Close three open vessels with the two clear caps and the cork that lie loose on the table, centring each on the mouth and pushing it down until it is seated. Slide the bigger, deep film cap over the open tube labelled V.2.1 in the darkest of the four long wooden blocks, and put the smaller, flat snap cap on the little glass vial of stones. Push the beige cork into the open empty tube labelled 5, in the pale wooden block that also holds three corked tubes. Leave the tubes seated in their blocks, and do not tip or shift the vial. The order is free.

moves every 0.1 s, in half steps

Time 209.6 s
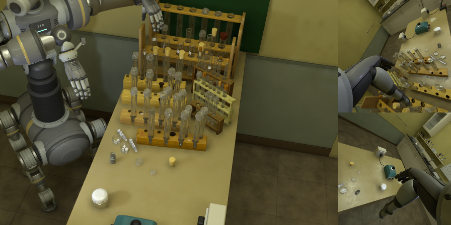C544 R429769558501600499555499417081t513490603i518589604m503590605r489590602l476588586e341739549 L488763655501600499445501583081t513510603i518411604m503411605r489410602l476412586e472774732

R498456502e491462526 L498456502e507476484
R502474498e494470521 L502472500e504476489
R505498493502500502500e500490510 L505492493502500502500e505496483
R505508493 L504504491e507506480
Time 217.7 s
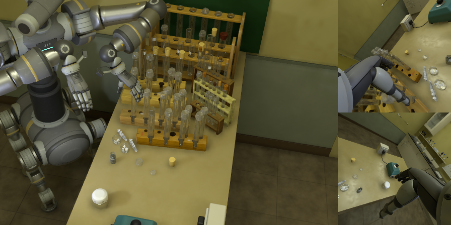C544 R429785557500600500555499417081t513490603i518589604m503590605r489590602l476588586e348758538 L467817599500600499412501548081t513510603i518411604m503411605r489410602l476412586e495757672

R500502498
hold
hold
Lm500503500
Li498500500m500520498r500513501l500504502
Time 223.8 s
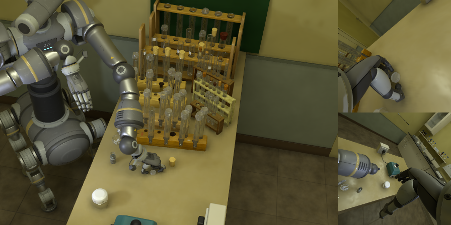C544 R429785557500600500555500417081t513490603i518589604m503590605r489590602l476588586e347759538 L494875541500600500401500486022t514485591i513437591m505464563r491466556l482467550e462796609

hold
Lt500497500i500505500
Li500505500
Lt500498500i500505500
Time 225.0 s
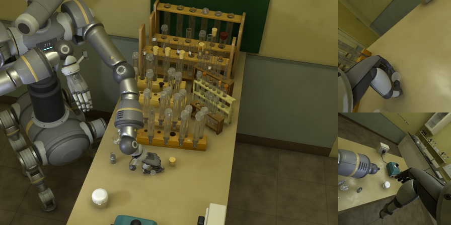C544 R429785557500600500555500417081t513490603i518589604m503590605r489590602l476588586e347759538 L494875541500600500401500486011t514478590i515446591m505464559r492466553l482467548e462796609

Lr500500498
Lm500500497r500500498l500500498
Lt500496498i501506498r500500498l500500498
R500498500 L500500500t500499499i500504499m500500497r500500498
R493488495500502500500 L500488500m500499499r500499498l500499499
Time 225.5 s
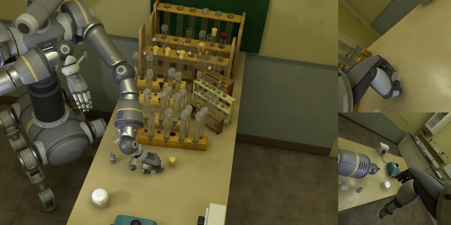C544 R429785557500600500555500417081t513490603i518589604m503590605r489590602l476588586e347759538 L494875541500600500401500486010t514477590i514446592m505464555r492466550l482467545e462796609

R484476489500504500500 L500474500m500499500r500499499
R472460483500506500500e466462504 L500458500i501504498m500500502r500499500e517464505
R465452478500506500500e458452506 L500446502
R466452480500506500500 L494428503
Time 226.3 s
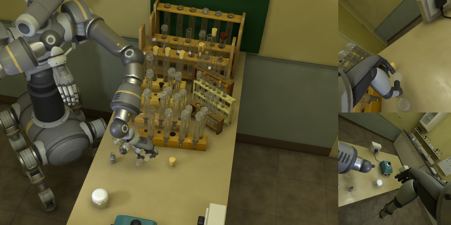C544 R419771551500600500550500413081t513490603i518589604m503590605r489590602l476588586e336748539 L486851544507600500401507489011t514478591i515446592m505463557r492465550l482466545e472777614

L416484528500512480500t500497499e493474493
L410496529502514479500i500505498m500500499r500499500
L412494529500514478500t500497498r500499499l500500499
L410494531500514478500i501505498m500499498r500499498
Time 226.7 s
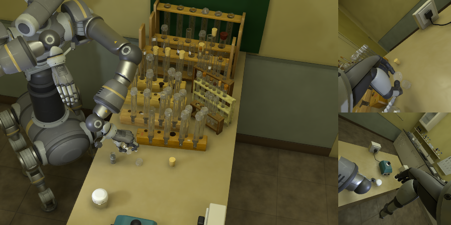C544 R418771550500600500549500413081t513490603i518589604m503590605r489590602l476588586e336747540 L468849550523597498403523499010t514478591i515447591m505463556r492465550l482466546e469774611

R500498502 L412494531500514480500t500499498i500503499e464494470
L422496527501512482500t500499499m501500500r500501500
L435496522501508484500t500498499i500502500m500500501l501500501
L452498515502506489500t500498500m500501502r500501501
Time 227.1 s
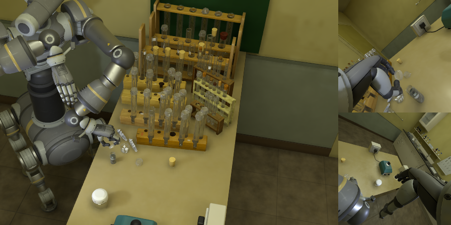C544 R418770551500600500549500413081t513490603i518589604m503590605r489590602l476588586e336747540 L451847556537593496407537508009t514477590i515448591m506463555r492465549l482466545e462773605

L467498510501504494500
L483498505501502496500
Lt500498499i500503499
hold
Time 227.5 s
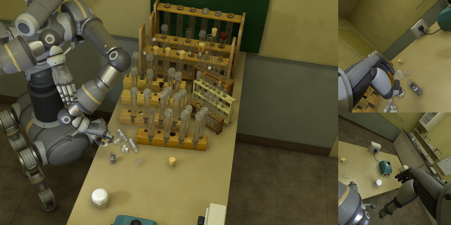C544 R418770551500600500549500413081t513490603i518589604m503590605r489590602l476588586e336747540 L447847557540592495409540510008t514476591i515448591m505464557r492466550l482466545e459774603

hold
L506502497503500504500
L509504492506498509500
L514506487507496515500
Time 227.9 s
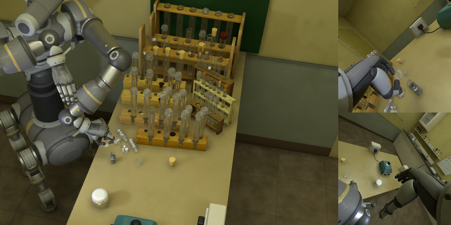C544 R418770551500600500549500413081t513490603i518589604m503590605r489590602l476588586e336747540 L447847557537593498408537510008t514476591i515448591m505464557r492466550l482466545e460774604

L519508484509494517500
L525510479514492520500
L528512474517492525500e509502506
L528514474517492527500t500497498e507504505
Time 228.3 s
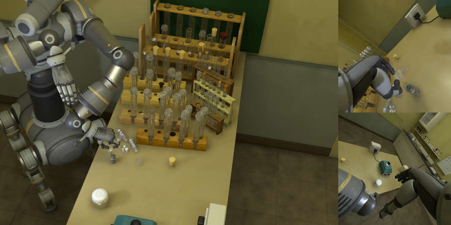C544 R418770551500600500549500413081t513490603i518589604m503590605r489590602l476588586e336747540 L452850553522597509403521508008t514476591i515448591m505464557r492466550l482466545e463775606

L528512474517490525500
L528514476517490525500i501504499
L530518474515492526500i501503499
L530524474517492525500i501504499
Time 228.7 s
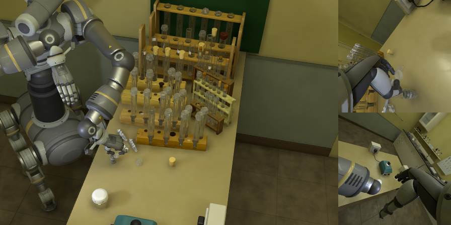C544 R418770551500600500549500413081t513490603i518589604m503590605r489590602l476588586e336747540 L458853548501598522400501502007t514476591i515448592m505464557r492466550l482466545e462779606

L528530474517492525500
L522540478514492522500t500498499
L521550482512494518500t500498499i500504499
L512552490506496511500t500498499i500503499m500499499
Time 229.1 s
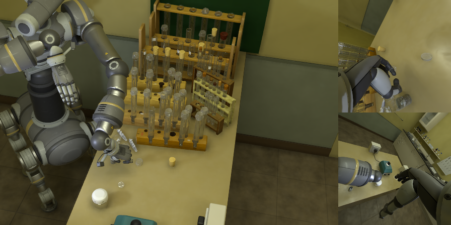C544 R419770551500600500549500413081t513490603i518589604m503590605r489590602l476588586e336747540 L462862543483593532401484496004t514474589i516452591m505464557r492466550l482466545e455788602

L506546497t500500501i499500501m500500506r500501506l500501505
L502528500t500497501i500502501
Lt500496501i500503501
L500500500t500495500i500504500
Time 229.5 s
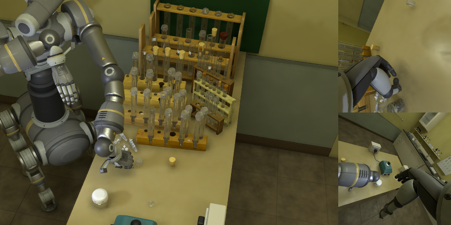C544 R419770551500600500549500413081t513490603i518589604m503590605r489590602l476588586e336747540 L463868543481593533402482495000t514471590i516454592m505464562r492467556l482467550e452793601

Lt500495500i501504500
R500500500 L500500500
Lt500497501i500502500
Lt500496500
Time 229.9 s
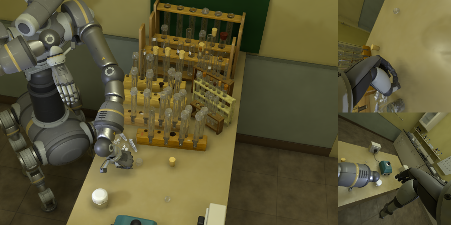C544 R418770551500600500549500413081t513490603i518589604m503590605r489590602l476588586e336747540 L463868543482593533402482495000t514467591i516457592m505464563r492467556l482467550e452793601

Lt500500499i500502499
Lt501498498i501504498m500500498r500500498l500500498
Lm500500497
Lr500500497l500500498
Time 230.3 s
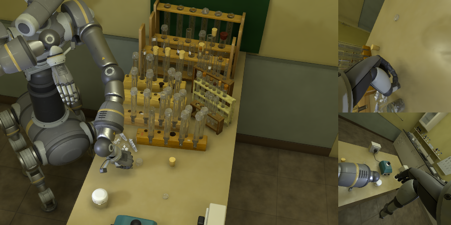C544 R418770551500600500549500413081t513490603i518589604m503590605r489590602l476588586e336747540 L463868543482593533402482495000t515467590i516458592m505464561r492467554l482467549e452793601

R502506500 L500496500t500497499m500500497l500500498
R502514498e510524488 Lr500500498l500500498e522498498
R501524496502500502500e516542479 L500496500r500499498e540500497
R503534493e520548474 L502500498m500500499e550504495
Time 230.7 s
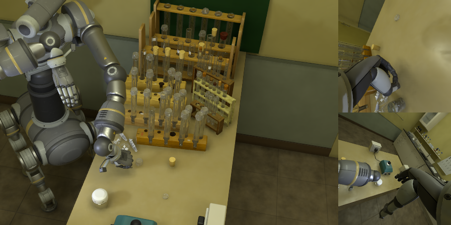C544 R419774550500600501549501413081t513490603i518589604m503590605r489590602l476588586e338752537 L463868543482593533402482495000t514467590i516458592m505464558r492466552l482467547e456793601

R503534495e519548472 Le554504494
R500534500e523550471 Lt500498499i500502498e556508494
R500534502500500500500e525552469 L500496500e553512492
R500536500e525550471 Le549516491
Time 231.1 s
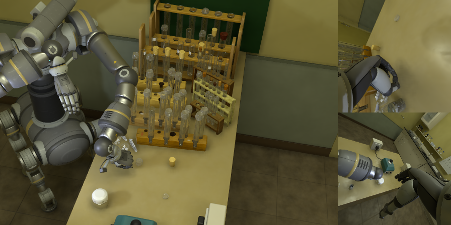C544 R419782550500600501549501413081t513490603i518589604m503590605r489590602l476588586e342764531 L463868543482593533402482495000t514467590i516458592m505464557r492466551l482467547e467795600

R498530502e523544473 L500500500e543516492
R497524505e522538478 Le535514493
R499516504498500498500e519530482 L500500500e525514493
R499510504e514522489 L500502500i501502499e515512495
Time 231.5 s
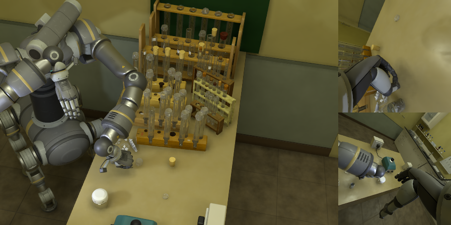C544 R419788550500600501549501413081t513490603i518589604m503590605r489590602l476588586e347772526 L463868543482593532402482495000t514467590i516458591m505464557r492466551l482467547e476799598

R497502505e509510494 Le506506497
Lt501499499
hold
R502504498500500500500
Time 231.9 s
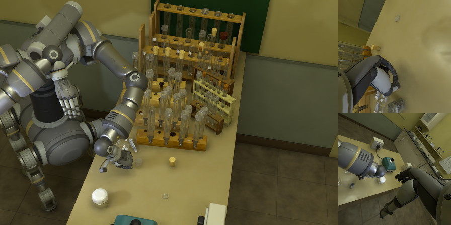C544 R418787551500600500549500413081t513490603i518589604m503590605r489590602l476588586e348773525 L463867543482593532402482495000t515467590i517458592m505464557r492466551l482467547e476799598

hold
Lt500498499
L507488495t500501500i500499499
L519472484t499509502i499489501m500500503r500500502l500500501
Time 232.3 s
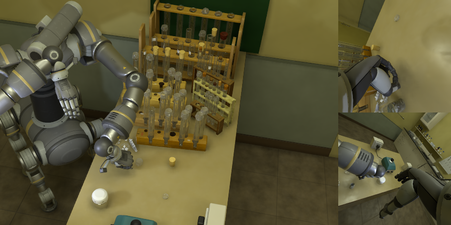C544 R418788551501600500549500413081t513490603i518589604m503590605r489590602l476588586e348774525 L463867542482593533402482495000t515467590i517457591m505464557r492466551l482467547e476799598

L537462471498502498500t499516501i498481501m500500504r499500503l501501502
L553462459493506497500t499517500i497480500m500500504
L566476451487510496500t499511500r500500502l500500501
L574494448482514493500t499505499l500500501
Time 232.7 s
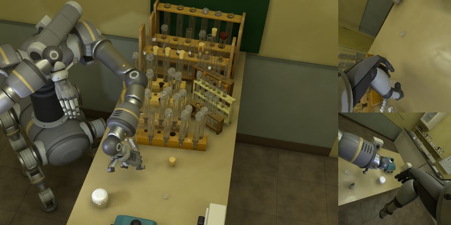C544 R418788551501600500549500413081t513490603i518589604m503590605r489590602l476588586e348774525 L475859534485595529401484500021t513484591i514437592m505464562r491466554l482468549e476795597

L576506447480516492500i499499500r500500501l500500501e500500500
L576510447478516492500l500500501e498502498
L576510447476516492500
L576512447478516492500
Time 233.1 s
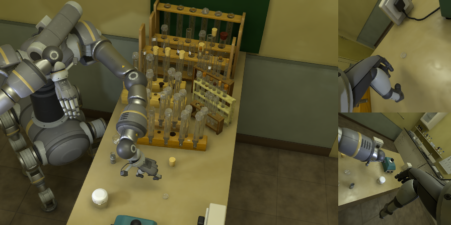C544 R418788551501600500549500413081t513490603i518589604m503590605r489590602l476588586e348774525 L492861522493599515401491513023t513485590i513436592m505464562r492466555l482467550e475797597

L570512452480514492500
L559512458482512493500
L545508467487510494500
L532506478489508496500
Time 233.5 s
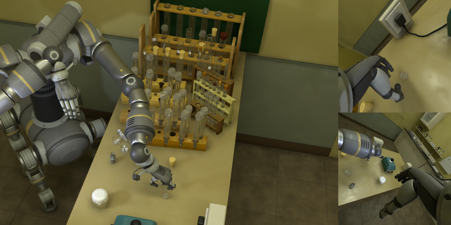C544 R419788551501600500549500413081t513490603i518589604m503590605r489590602l476588586e348774525 L505863513499600503403498523023t513485590i513436592m505464562r492466555l482467550e472801594

L518504486
hold
L500502500
hold
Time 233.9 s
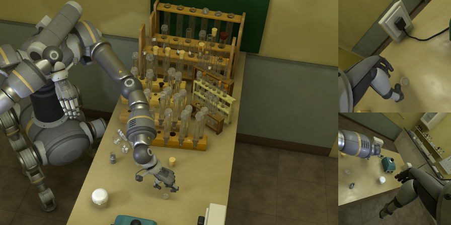C544 R418788551501600500549500413081t513490603i518589604m503590605r489590602l476588586e348774525 L507863511500600500403500525023t513485590i513436592m505464562r492466555l482467550e471802594

hold
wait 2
Rr500497501
Ri501500500m501500500r500480500l501490505
Ri502500500r501451484l504464503
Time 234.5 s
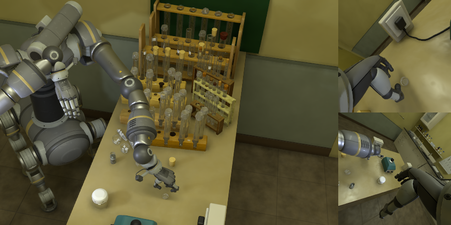C544 R419788551501600500549500413081t513490603i518589604m504590605r489577603l477582589e348774525 L508864511500600500403500525023t513485590i513436592m505464562r492466555l482467550e471802594

Rm502500500r502449462l506447484
Rr502467457l505458462
Rr501490472l502481463
Rl500498479
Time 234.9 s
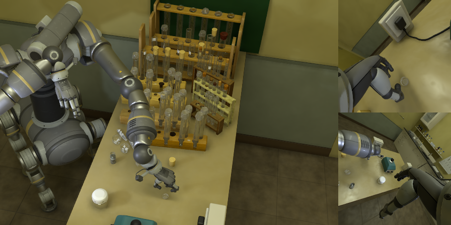C544 R419788551501600500549500413081t513490603i520589604m505590605r491533560l482532555e348774525 L508864511500600500403500525023t513485590i513436592m505464562r492466555l482467550e471802594

Rr500500497l500501493
Rr500501496 L500506500
L500524500
L500542498
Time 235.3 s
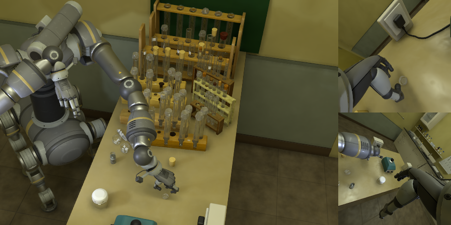C544 R419788551501600500549500413081t513489603i520589604m505590605r491534556l482533551e348774525 L508867511500600500403499525023t513485590i513436592m505464562r492466555l482467550e470804594

L500544498
L500536498
L500526500
L498518500
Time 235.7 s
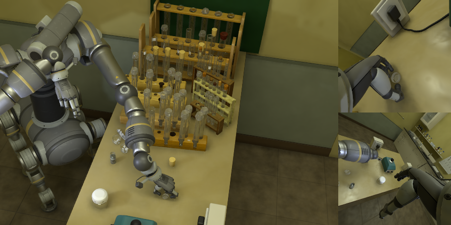C544 R418788551501600500549500413081t513489603i520589604m505590605r491534556l482533551e348774525 L507874511500600500403499525023t513485590i513436592m505464562r492466555l482467550e466809592

L502508500
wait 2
Lt501498500i501502500
Lt501496500i501505500
L498502500
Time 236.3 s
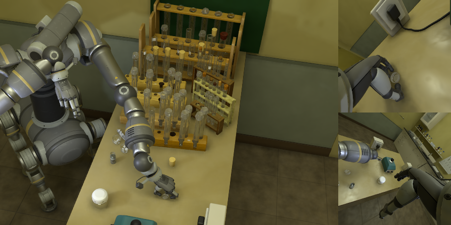C544 R419788551501600500549500413081t513489603i520589604m505590605r491534556l482533551e348774525 L508875511500600500403500525021t513484590i514438591m505464562r492466555l482467550e465810591

Lt500497500i500505500
L500502500t500498500i500505500
Lt500498500i500505500
Lt501497500i501504500
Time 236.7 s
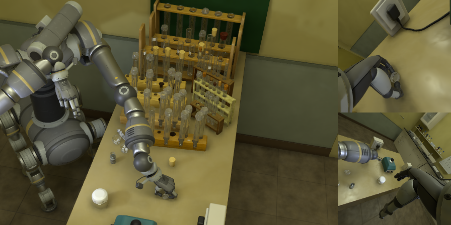C544 R419788551501600500549500413081t513489603i520589604m505590605r491534556l482533551e348774525 L508875511500600500403500525014t514480590i514444591m505464562r492466555l482467550e465810591

Lt501497500i501504500
Lt500499500i500500501
Lt500499499i500502499
R500500500 Lt500497499i500503499m500500497r500500498l501500498
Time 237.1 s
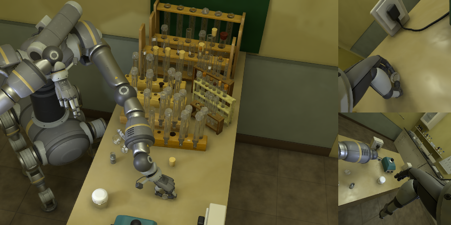C544 R418788551501600500549500413081t513489603i520589604m505590605r491534556l482533551e348774525 L507875511500600500403500525012t514479590i515446591m505464562r492466555l482467550e465810591

hold
Lt500496499i500504499r500500498
Lm500500497r500500498l501500498
Li501505499r500500498
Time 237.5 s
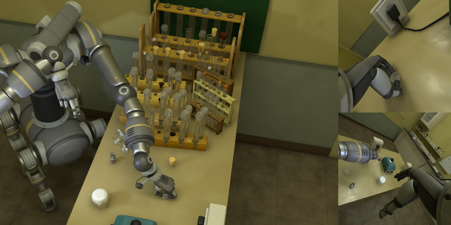C544 R418788551501600500549500413081t513489603i520589604m505590605r491534556l482533551e348774525 L507875511500600500403500525010t514478590i515446591m505464558r492466552l483467547e465810591

Lm500500497r500500498l500500498
hold
Lm500500498r500500498l500499498
hold
L500500500
